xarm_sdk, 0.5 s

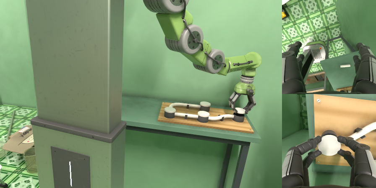R 519 -538 72, 0 0 -100, -25 97 0, 34, tips 20 -24 145, 18 27 146, -18 28 146, -18 -26 146. L 376 481 225, 0 0 -100, 98 -20 0, 126, tips 18 74 147, 18 -74 147, -18 -74 147, -18 74 147. Base. Camera -664 -373 512, 90 29 -34, 32 -95 5
right.set_servo_cartesian([519.5, -538.0, 71.5, -179.9, 0.2, -165.5])
right.set_gripper_position(232)
right.move_thumb(19.9, -23.7, 144.8)
right.move_index(18.4, 26.8, 145.6)
right.move_middle(-18.4, 28.3, 145.7)
right.move_ring(-18.4, -26.5, 145.8)
left.set_servo_cartesian([375.7, 481.2, 225.4, -179.9, -0.1, 78.6])
left.set_gripper_position(850)
left.move_thumb(18.4, 74.0, 146.6)
left.move_index(18.4, -74.1, 146.5)
left.move_middle(-18.4, -74.1, 146.5)
left.move_ring(-18.4, 74.1, 146.5)
base.move(0.0, 0.0, 0.0)

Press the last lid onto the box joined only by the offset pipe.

right.set_servo_cartesian([518.8, -537.4, 47.1, -179.9, 0.3, -165.6])
right.set_gripper_position(131)
right.move_thumb(17.8, 13.6, 124.5)
right.move_index(21.4, -27.2, 108.6)
right.move_middle(-15.4, -27.7, 108.7)
right.move_ring(-15.4, 28.5, 107.8)
left.set_servo_cartesian([375.2, 481.7, 225.4, -179.9, -0.1, 78.6])
